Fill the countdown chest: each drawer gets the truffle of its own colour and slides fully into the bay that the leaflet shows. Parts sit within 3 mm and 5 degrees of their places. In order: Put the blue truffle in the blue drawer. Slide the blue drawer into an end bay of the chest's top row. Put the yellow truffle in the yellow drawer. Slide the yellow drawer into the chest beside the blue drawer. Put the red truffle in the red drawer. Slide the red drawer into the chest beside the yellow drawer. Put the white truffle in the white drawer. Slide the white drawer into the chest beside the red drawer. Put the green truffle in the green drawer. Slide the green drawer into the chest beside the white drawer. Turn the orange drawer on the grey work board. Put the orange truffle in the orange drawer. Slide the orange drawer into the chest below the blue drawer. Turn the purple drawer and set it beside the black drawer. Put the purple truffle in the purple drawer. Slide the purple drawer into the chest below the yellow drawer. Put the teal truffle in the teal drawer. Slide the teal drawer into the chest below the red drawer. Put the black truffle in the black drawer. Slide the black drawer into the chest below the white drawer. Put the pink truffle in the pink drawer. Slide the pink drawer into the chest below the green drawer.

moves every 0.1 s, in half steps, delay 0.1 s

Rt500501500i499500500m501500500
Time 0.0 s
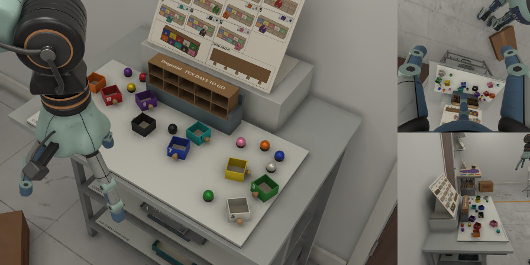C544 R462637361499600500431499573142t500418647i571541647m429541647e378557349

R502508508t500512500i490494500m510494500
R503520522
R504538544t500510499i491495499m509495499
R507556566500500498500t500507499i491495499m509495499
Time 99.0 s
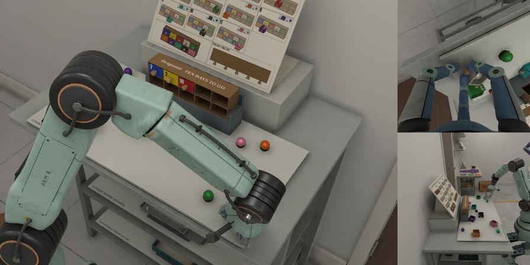C544 R530726405496591541491459591020t500482646i516509647m484509647e460624398

Rt500504501i496498500m504498500
Rt500504500i499500500m505497500
Rt500505500m500500499
Rt500505500i500500499m500500499
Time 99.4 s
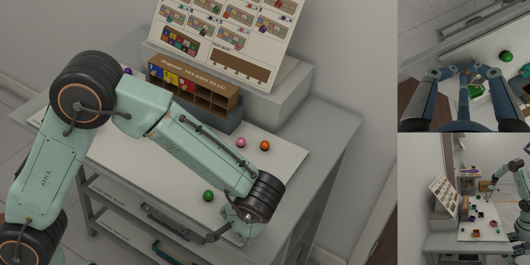C544 R530726406496591541491459591012t500488647i514508647m487507648e460624398

Rt500505500
Rt500505500
Rt500502498i495498498m505498498
Rt500504497i491495496m509495496
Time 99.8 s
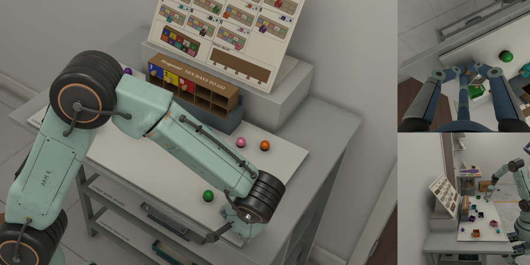C544 R530726406496591541491459591009t500494647i514508647m487507647e460624398

Rt500506496i488493494m512493494
Rt500505497
Rm511496494
R500498500i489496495
R500494500
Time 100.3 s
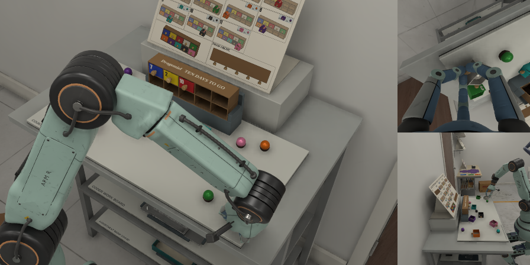C544 R530726406496591541491459591004t500496645i512505646m488505646e460624398

R500490500
R500480502
R498466506
R493444518500504500500
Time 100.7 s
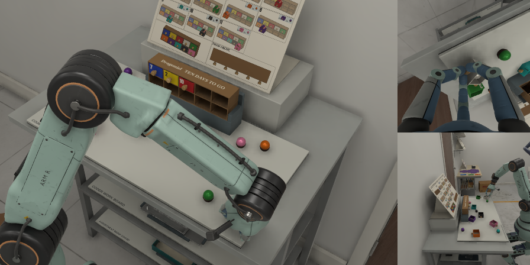C544 R530724406496591541491459591004t500495645i512505646m488505646e459624398

R489430536500510502500
R479436563500518500500
R472452589502524500500
R466472601504526500500
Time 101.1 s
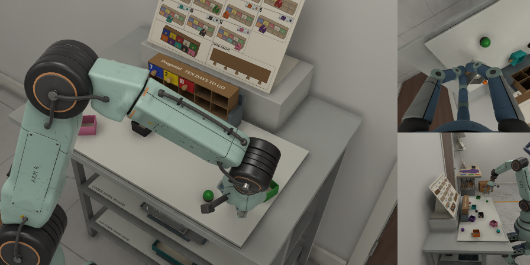C544 R527711414500591541498459591004t500495645i512505646m488505646e448620401

R464486605504528500500
R458490604504528500500
R452490602504528500500
R444490600504530500500
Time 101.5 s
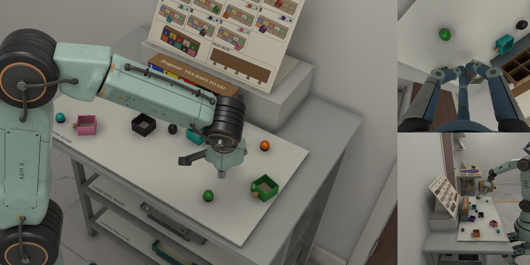C544 R519707436508591541517458589004t500495645i512505646m488505646e434617402

R438492598504530500500
R434492593504530500500
R432492593504528500500
R442492590504526500500
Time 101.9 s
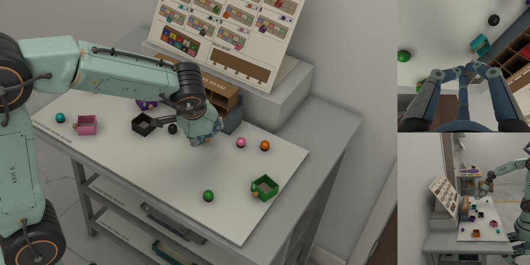C544 R506705457518590539537457582004t500496645i512506646m488505646e424616395

R457494586504522500500
R477496569502514500500i488497494m511497495
R496498546502506500500
R503500522502502500500
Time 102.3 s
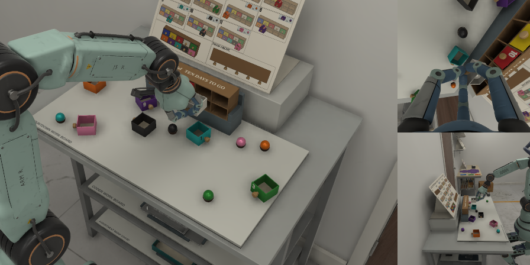C544 R497703475524590536549456575004t500496645i512506646m488505646e427615392

hold
hold
R500500500t500504498
hold
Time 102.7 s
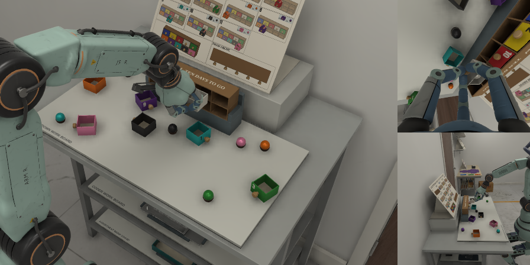C544 R497703478525590537550456574004t500496645i512506646m488505646e428616394

hold
R504500506
R512500512498498498500
R517500521
R519500529500498500500
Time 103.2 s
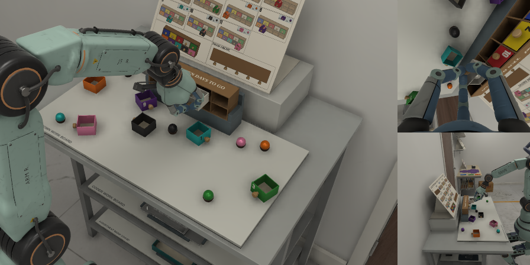C544 R498703479525590537550456574004t500496645i512506646m488505646e429616395

R521500537
R524502539m511497495
R521502533
R515502523
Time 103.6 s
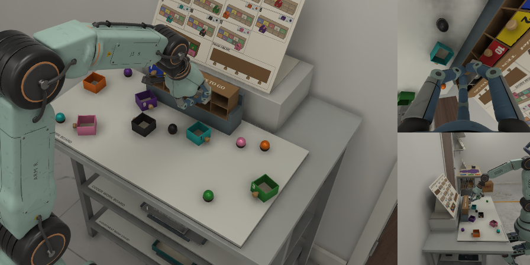C544 R503704486525590536549456575004t500496645i512506646m488505646e435617401

R508500512m512498494
hold
hold
R500500500t500503499i491497496m509498496
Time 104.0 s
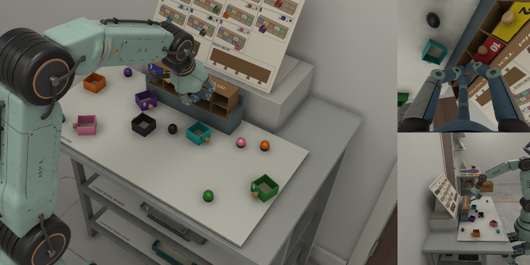C544 R505704490525590537549456575004t500496645i512506646m488505646e437618404

Rt500501500i497499499m503499499
Rt500499500i501501500m499500500
Rt500497500i503502500m497502500
Rt500495500i504502500m496503500
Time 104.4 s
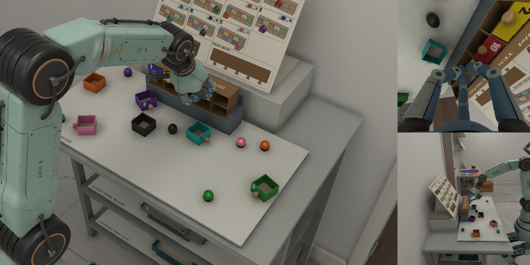C544 R505704490525590537549456575006t500495645i513507646m487506647e437618404

Rt500488501i506504500m494505500
Rt500489501i503503500m496503500
Rt500492501m499502500
hold
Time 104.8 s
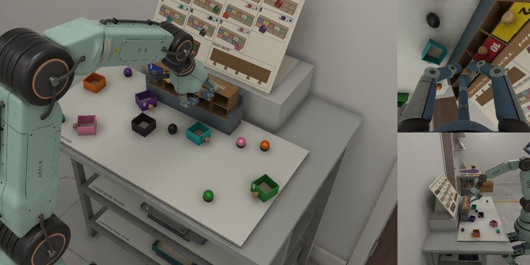C544 R505704490525590537549456575021t500484646i518510646m483509646e437618404

hold
R489494484t500493501i505504501m495505501
R479488467t500493500i506504501m494506501
R486492461496498500500i504502500m496503500
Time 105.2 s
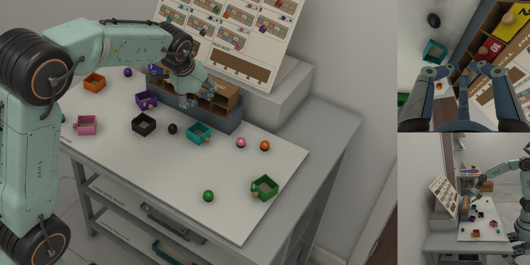C544 R504703488525590537549456575025t500480647i519511646m482510646e436618403

R499504464492494502500i501500500
R510516446486488503500m500499500
R513522422480482505500
R516522409478478505500
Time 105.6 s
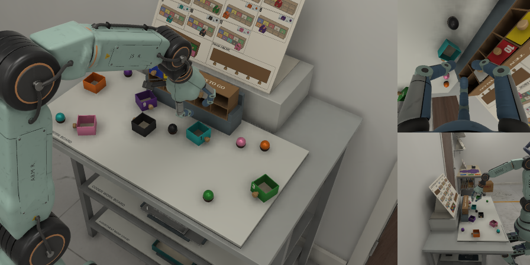C544 R503704478522592533545461580035t500475646i522513647m478513646e432617399

R518524403476478505500
R518526399476476507500
R518526399476476509500
R518526399476476509500
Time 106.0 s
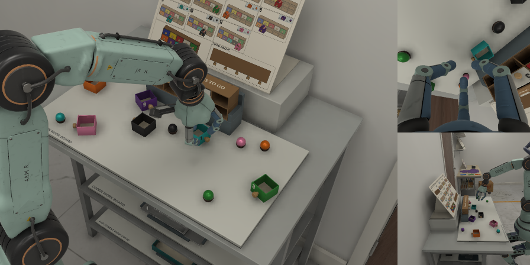C544 R507709457513597521532476592035t500474646i522513647m478513647e431617399

R518528401478476509500
R516530407478478509500
R515530415480480509500
R510528440486486507500
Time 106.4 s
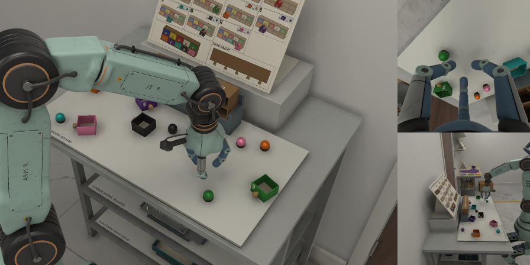C544 R510715435504600507515492599035t500474646i522513647m478513647e434617401

R507524464490492504500
R503512486
R500504496498498500500
hold
